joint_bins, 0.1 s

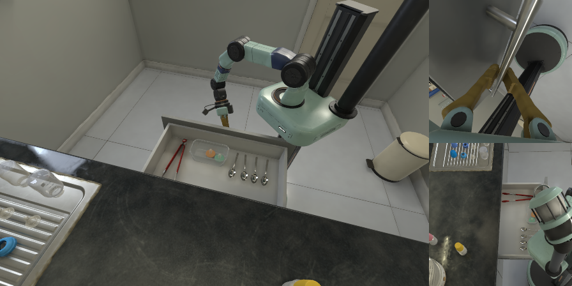R joints 69 83 80 23 54 -49, 193 -150 34, 9 61 -79, -61 -59 -53, 8. Torso joints 746. Camera 596 352 730, -35 -53 -77, -86 51 4

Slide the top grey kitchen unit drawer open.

136 130 118 119 135 130 0 128
